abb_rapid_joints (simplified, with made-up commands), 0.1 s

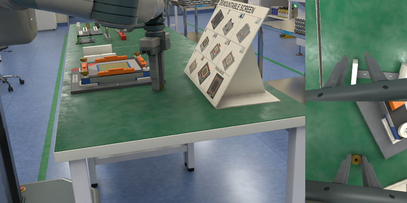R joints 78 48 -92 118 -102 85 -71, 519 -229 16, 0 0 -100, 63 78 0, 26. L joints 114 76 -117 118 -86 84 -126, 478 455 130, 0 -1 -100, 24 -97 1, 46. Torso joints 663. Base. Camera 299 -1424 385, 15 93 -33, 98 -19 -7
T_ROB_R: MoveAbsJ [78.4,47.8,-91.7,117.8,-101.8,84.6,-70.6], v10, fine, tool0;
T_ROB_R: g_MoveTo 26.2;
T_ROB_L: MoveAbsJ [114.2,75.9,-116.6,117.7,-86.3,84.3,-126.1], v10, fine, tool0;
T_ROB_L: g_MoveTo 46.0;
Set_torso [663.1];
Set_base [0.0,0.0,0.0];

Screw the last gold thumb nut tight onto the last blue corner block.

T_ROB_R: MoveAbsJ [79.7,48.0,-91.0,118.3,-100.3,85.6,-70.5], v60, fine, tool0;
T_ROB_R: g_MoveTo 0.0;
